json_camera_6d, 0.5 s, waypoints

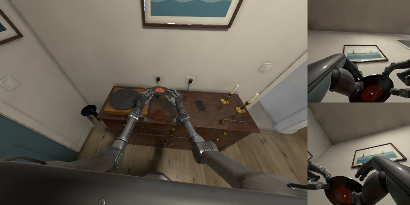R 111 -70 833, -69 -60 41, 19 -69 -70, 41, tips 18 26 148, 28 86 149, 8 85 149, -12 48 77, -25 47 70. L -7 -74 827, 69 -55 48, 10 72 69, 0, tips 18 -48 148, 28 -63 149, 8 -63 149, -12 -51 67, -26 -50 61. Camera 1611, 0 -65 -76
{"right": {"position": [0.111, -0.070, 0.833], "rotation": [-0.703, 0.399, -0.588, 0.190, -0.692, -0.696], "gripper": 0.041, "thumb": [0.018, 0.026, 0.148], "index": [0.028, 0.086, 0.149], "middle": [0.008, 0.085, 0.149], "ring": [-0.012, 0.048, 0.077], "little": [-0.025, 0.047, 0.070]}, "left": {"position": [-0.007, -0.074, 0.827], "rotation": [0.719, 0.425, -0.549, 0.099, 0.720, 0.687], "gripper": 0.000, "thumb": [0.018, -0.048, 0.148], "index": [0.028, -0.063, 0.149], "middle": [0.008, -0.063, 0.149], "ring": [-0.012, -0.051, 0.067], "little": [-0.026, -0.050, 0.061]}}

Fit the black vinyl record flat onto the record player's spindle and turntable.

{"right": {"position": [0.124, -0.061, 0.823], "rotation": [-0.703, 0.399, -0.588, 0.190, -0.692, -0.696], "gripper": 0.041, "thumb": [0.018, 0.026, 0.148], "index": [0.028, 0.086, 0.149], "middle": [0.008, 0.085, 0.149], "ring": [-0.012, 0.047, 0.078], "little": [-0.025, 0.047, 0.071]}, "left": {"position": [-0.007, -0.074, 0.826], "rotation": [0.719, 0.425, -0.550, 0.100, 0.720, 0.687], "gripper": 0.000, "thumb": [0.019, -0.062, 0.142], "index": [0.026, -0.056, 0.146], "middle": [0.007, -0.056, 0.145], "ring": [-0.012, -0.050, 0.067], "little": [-0.025, -0.049, 0.061]}}
